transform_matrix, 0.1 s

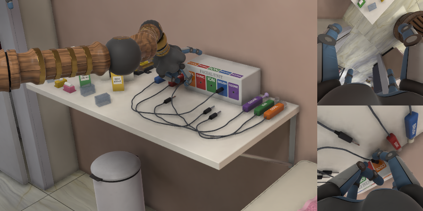R 988 -161 943, 50 0 -87, 87 0 50, 84, tips 0 35 122, 22 0 178, 0 139 161, -22 0 179. L 663 543 1243, 0 0 -100, 0 -100 0, 195, tips 0 110 179, 110 0 179, 0 -110 179, -110 0 179. Base. Camera -385 -1433 1783, 62 64 -45, 69 -72 -7
right matrix: -0.002 0.865 0.501 0.988 1.000 0.001 0.002 -0.161 0.001 0.501 -0.865 0.943; gripper: 0.084; thumb: 0.000 0.035 0.122; index: 0.022 0.000 0.178; middle: 0.000 0.139 0.161; ring: -0.022 0.000 0.179
left matrix: 1.000 0.000 -0.003 0.663 0.000 -1.000 -0.002 0.543 -0.003 0.002 -1.000 1.243; gripper: 0.195; thumb: 0.000 0.110 0.179; index: 0.110 0.000 0.179; middle: 0.000 -0.110 0.179; ring: -0.110 0.000 0.179
base: 0.000 0.000 0.000

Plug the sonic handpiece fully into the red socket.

right matrix: -0.007 0.856 0.517 0.964 1.000 0.007 0.002 -0.186 -0.002 0.517 -0.856 0.965; gripper: 0.085; middle: 0.000 0.140 0.160; ring: -0.022 0.000 0.178
left matrix: 1.000 0.000 -0.001 0.662 0.000 -1.000 0.000 0.543 -0.001 0.000 -1.000 1.244
